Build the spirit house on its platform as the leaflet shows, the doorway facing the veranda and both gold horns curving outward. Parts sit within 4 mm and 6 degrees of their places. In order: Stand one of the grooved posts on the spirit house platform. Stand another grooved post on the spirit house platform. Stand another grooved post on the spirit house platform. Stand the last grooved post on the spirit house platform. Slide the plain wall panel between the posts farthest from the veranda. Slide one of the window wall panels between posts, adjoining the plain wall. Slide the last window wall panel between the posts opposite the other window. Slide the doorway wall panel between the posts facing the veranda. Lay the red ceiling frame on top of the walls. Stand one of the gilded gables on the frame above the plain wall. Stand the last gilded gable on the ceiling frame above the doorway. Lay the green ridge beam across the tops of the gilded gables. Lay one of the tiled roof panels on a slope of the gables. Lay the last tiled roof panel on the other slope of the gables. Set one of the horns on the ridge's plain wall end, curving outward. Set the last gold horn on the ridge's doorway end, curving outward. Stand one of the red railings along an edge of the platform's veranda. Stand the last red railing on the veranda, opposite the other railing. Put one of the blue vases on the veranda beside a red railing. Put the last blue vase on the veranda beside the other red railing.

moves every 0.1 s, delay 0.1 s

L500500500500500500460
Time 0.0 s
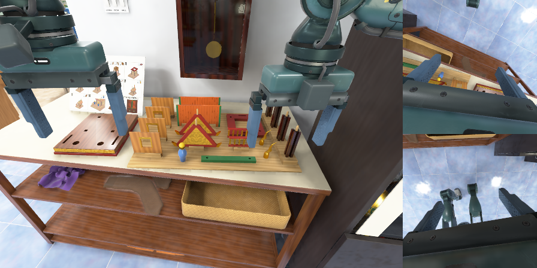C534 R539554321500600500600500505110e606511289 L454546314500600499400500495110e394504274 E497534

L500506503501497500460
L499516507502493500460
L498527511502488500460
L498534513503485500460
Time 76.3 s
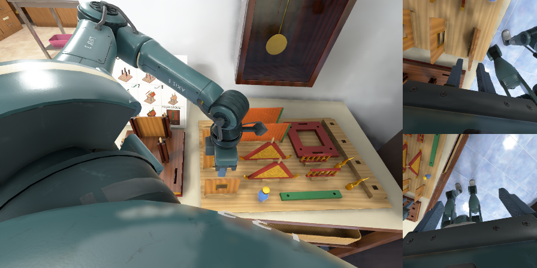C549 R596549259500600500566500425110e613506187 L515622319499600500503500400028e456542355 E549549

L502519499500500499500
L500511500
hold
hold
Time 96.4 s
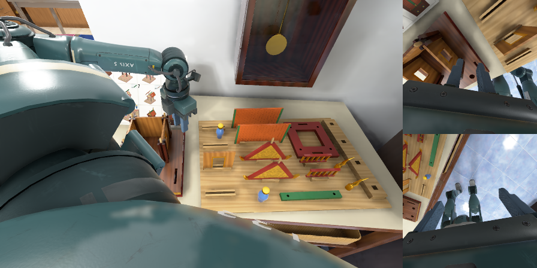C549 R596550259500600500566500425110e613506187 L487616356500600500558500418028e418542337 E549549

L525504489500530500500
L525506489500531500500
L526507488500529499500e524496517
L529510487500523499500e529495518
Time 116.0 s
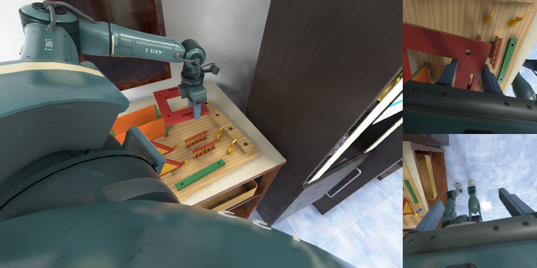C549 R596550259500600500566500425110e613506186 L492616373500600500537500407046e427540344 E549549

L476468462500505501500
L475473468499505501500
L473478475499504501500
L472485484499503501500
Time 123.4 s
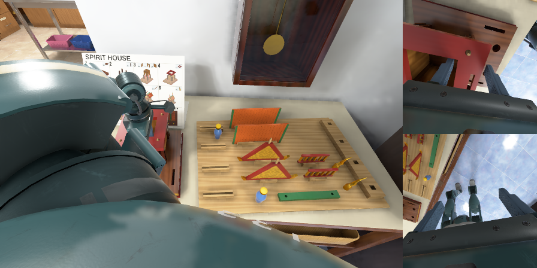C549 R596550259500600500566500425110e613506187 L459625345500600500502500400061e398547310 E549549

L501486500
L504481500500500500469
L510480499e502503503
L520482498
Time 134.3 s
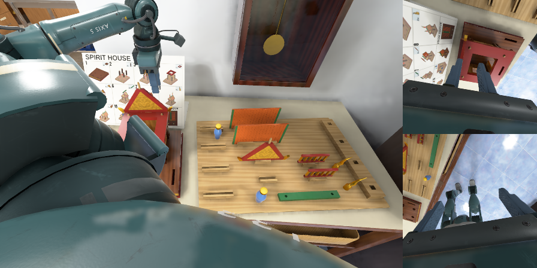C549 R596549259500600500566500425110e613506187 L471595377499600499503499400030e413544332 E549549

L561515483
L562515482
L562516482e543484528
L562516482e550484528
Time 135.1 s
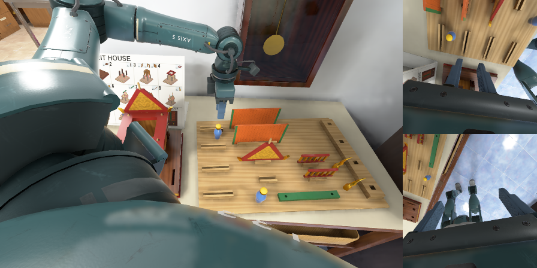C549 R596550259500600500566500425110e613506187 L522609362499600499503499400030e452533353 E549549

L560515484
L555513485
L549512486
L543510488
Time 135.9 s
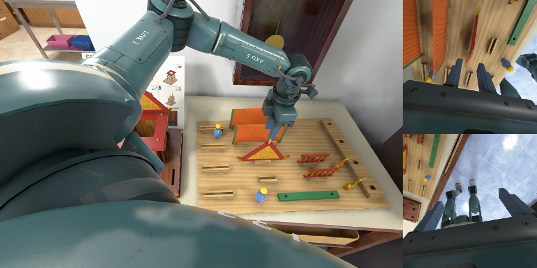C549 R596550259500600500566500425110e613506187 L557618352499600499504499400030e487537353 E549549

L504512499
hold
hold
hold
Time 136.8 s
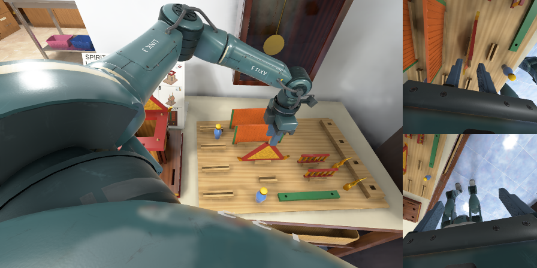C549 R596549259500600500566500424110e613506186 L558628353499600499503499400030e491543352 E549549

L499527500
L500523500
L501517500501500499470
L500510500
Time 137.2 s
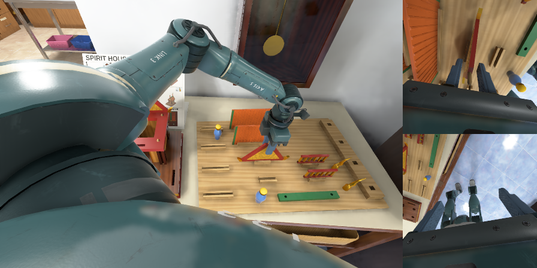C549 R596550259500600500566500425110e613506186 L558640353499600499503499400030e493549351 E549549

L499504500500500500500
L500501500
L501500500
hold
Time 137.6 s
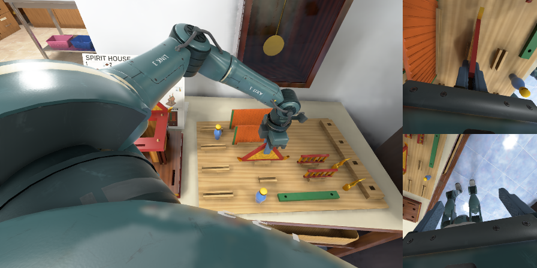C549 R596550259500600500566500425110e613506186 L558642353500600500503500400008e494549350 E549549

hold
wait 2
L500492500
L499485500
L497481500
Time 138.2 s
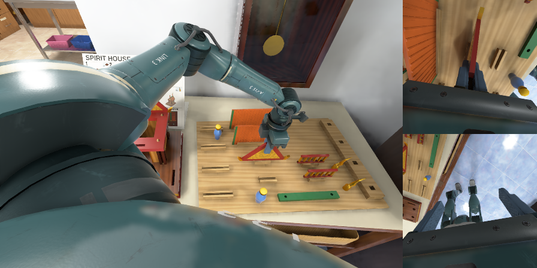C549 R596550259500600500566500425110e613506186 L558639353500600500503500400007e493548351 E549549

L493482499
L485482499
L476481498
L466477498
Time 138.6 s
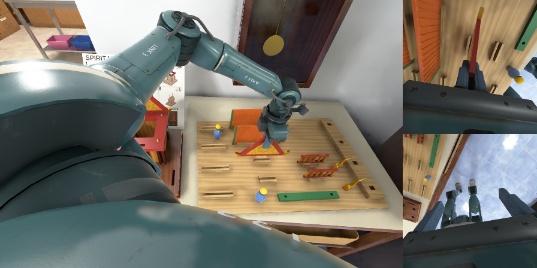C549 R596550259500600500566500425110e613506186 L552631352500600500503500400007e485543353 E549549

L459472497
L451467496
L446464495
L443463495
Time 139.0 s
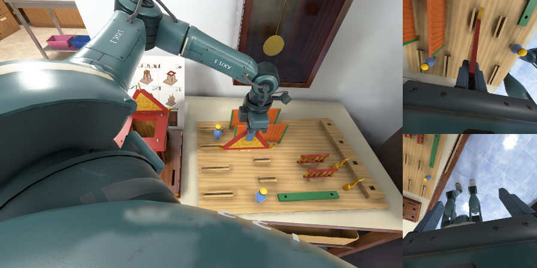C549 R596550259500600500566500425110e613506186 L533618350501600500503500400007e463536355 E549549

L441464495500500501500
L440468495
L438472495
L435478495
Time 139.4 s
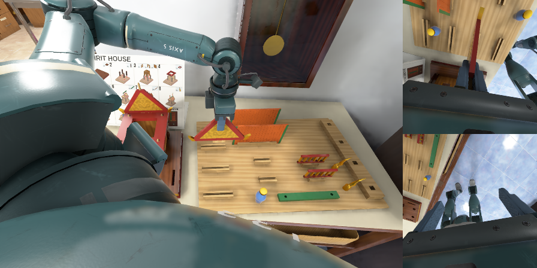C549 R596550259500600500566500425110e613506186 L508604348501600500503500400007e434536348 E549549

L433483495
L432489494e437533448
L432493494e444537441
L436497494e455535439
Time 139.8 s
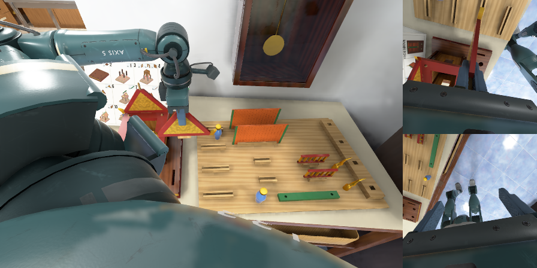C549 R596550259500600500566500425110e613506186 L481598345501600500503500400007e408548327 E549549

L440499495
L449501496e474511448
L456501496e479495455
L464500497e484488464
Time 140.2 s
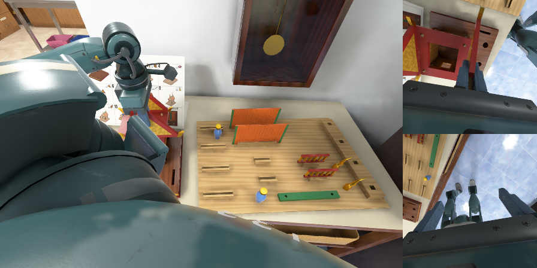C549 R596550259500600500566500425110e613506186 L460598343501600500503500400007e396554304 E549549

L472501498
L483506500
L492510500
L498508500
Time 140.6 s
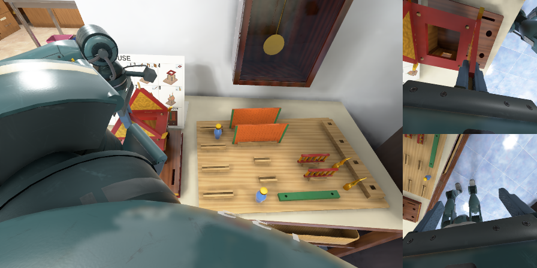C549 R596549259500600500566500425110e613506186 L452600342500600500503500400007e393551296 E549549

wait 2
L500500500
hold
L500502501
L501504502499501501500
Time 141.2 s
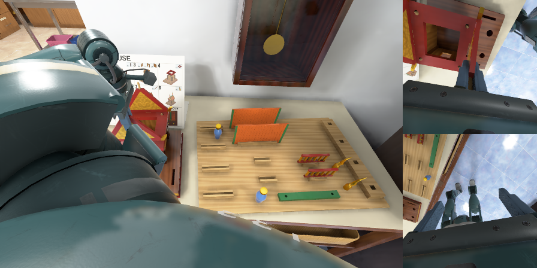C549 R596549259500600500566500425110e613506187 L451601342500600500503500400007e393551296 E549549

L501505503499501502500
L500505503
L500505501
L500505500
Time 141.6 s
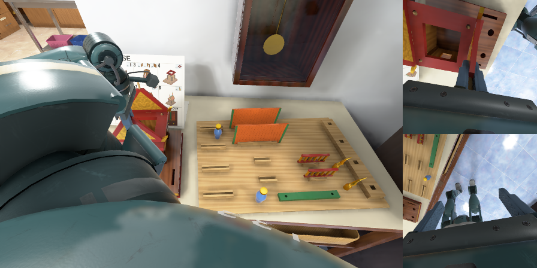C549 R596549259500600500566500425110e613506186 L452603343498600499502499400007e394550298 E549549

L500506500
L500506500
L500506500e501503500
L500506500e501504500
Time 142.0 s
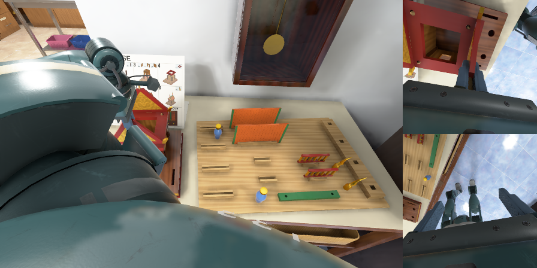C549 R596550259500600500566500425110e613506186 L452606343498600499502499400007e394551298 E549549

L500505500
L500504500
hold
hold
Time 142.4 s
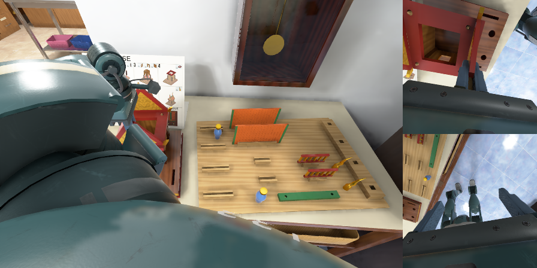C549 R596550259500600500566500425110e613506187 L452607343499600499502499400007e394552298 E549549

hold
L500501500500500501515
hold
hold
hold
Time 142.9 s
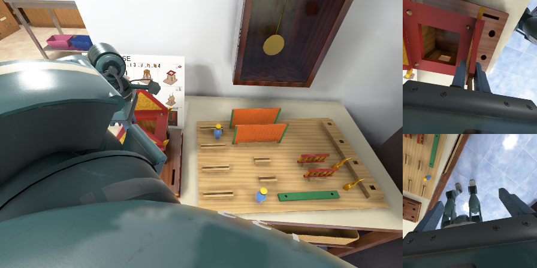C549 R596550259500600500566500425110e613506186 L452608343498600499502499400022e394551298 E549549

L500497500
L500487500
L500477500
L501470500
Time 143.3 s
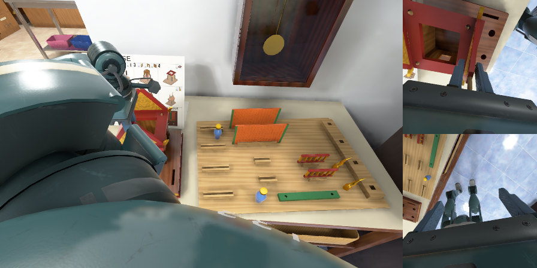C549 R596550259500600500566500425110e613506186 L452604343498600499502499400022e394551298 E549549

L501468500
L501471500e500489505
L503479500e499483505
L509492499499500499500e501484508
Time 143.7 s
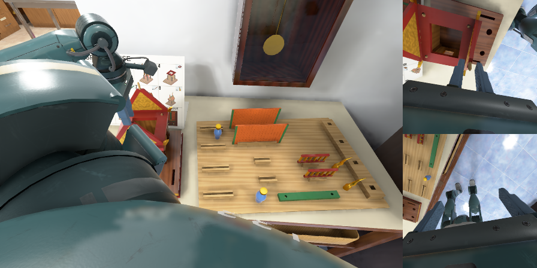C549 R596550259500600500566500425110e613506186 L452592343498600500502500400022e394547300 E549549

L518504498
L527512497
L535517495500500500524
L544521493
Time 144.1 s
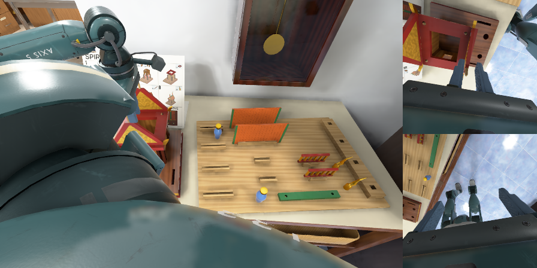C549 R596549259500600500566500425110e613506187 L461593342499600499502499400022e397543309 E549549

L551523493
L557526492
L561527492
L562528491501499499500
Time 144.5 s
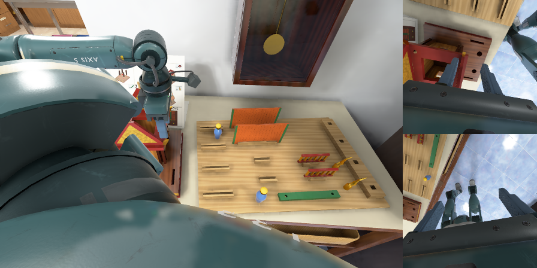C549 R596549259500600500566500425110e613506187 L482603339498600499502499400046e413541332 E549549

L562528491e565501551
L561528491e570503542
L559526493e567503533
L554524493e563507523
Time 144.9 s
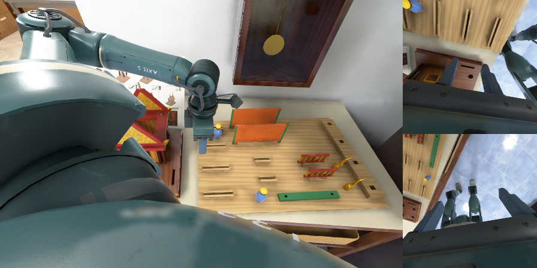C549 R596550259500600500566500425110e613506187 L507616336498600499503499400046e440543350 E549549

L548520494
L540518495
L531513496
L517507498
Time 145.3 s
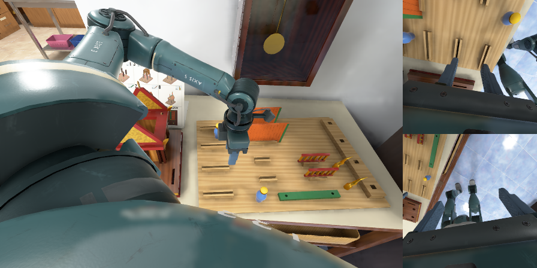C549 R596549259500600500566500425110e613506187 L526623333498600499503500400046e461545355 E549549

L506502500
hold
hold
B501499500
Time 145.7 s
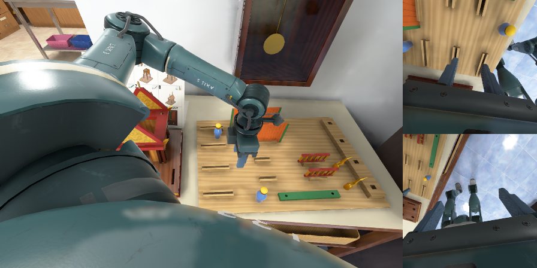C549 R596549259500600500566500425110e613506187 L529624333499600500503500400046e462545355 E549549

B506494500
B513486501
B521477502
B525472502
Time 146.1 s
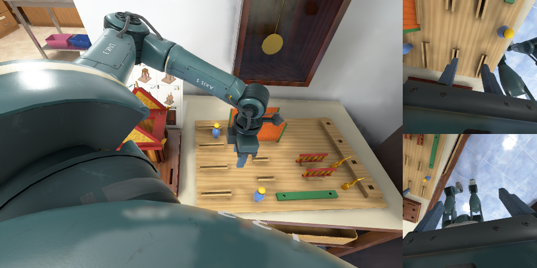C549 R597549259500600500566500424110e616506186 L529624333499600500503500400046e464545355 E549549

B527471502
B525473502
B520479502
B512487501
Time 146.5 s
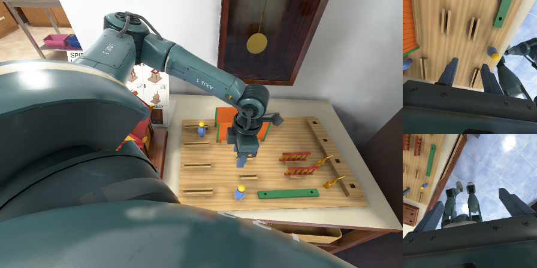C549 R596549259500600500566500425110e614506187 L528624333499600500503500400046e463545355 E549549

hold
hold
hold
hold
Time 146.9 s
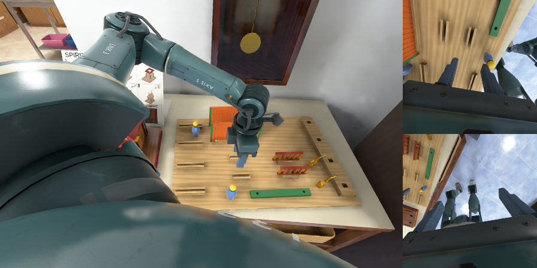C549 R597549259500600500566500425110e613506187 L529624333499600500503500400046e462545355 E549549

hold
hold
hold
L510504496
